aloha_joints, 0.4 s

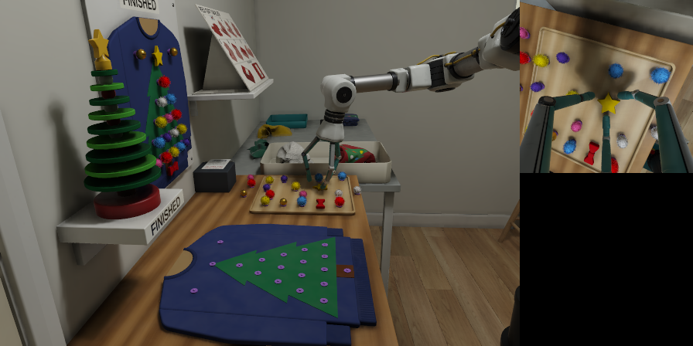R joints 23 72 -28 102 -114 79 32, 484 -432 852, 20 -5 -98, -96 20 -21, 51, tips 0 -32 199, 28 16 199, -28 16 199. Torso joints 386. Base. Camera 466 717 1281, 17 -93 -32, -98 -16 -6
[0.407, 1.265, -0.488, 1.780, -1.986, 1.376, 0.567, 0.29, 0.000, -0.032, 0.199, 0.028, 0.016, 0.199, -0.028, 0.016, 0.199, 0.386, 0.000, 0.000, 0.000]

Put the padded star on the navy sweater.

[0.387, 1.259, -0.499, 1.768, -1.993, 1.342, 0.535, 0.21, 0.000, -0.027, 0.198, 0.021, 0.013, 0.198, -0.021, 0.013, 0.198, 0.386, 0.000, 0.000, 0.000]
